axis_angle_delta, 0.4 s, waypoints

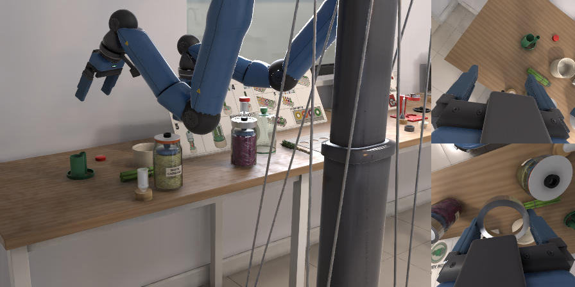R 529 64 217, 0 0 -100, 9 100 0, 89. L 487 406 334, 48 22 -85, 43 -90 0, 94. Base. Camera -900 958 597, 79 -55 -27, -57 -82 0

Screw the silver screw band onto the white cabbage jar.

right position: -2.9 8.8 -0.2; rotation: -0.02 0.00 1.00 23.8; gripper: 7.9
left position: 0.0 0.0 0.0
base: 0.0 0.0 0.0
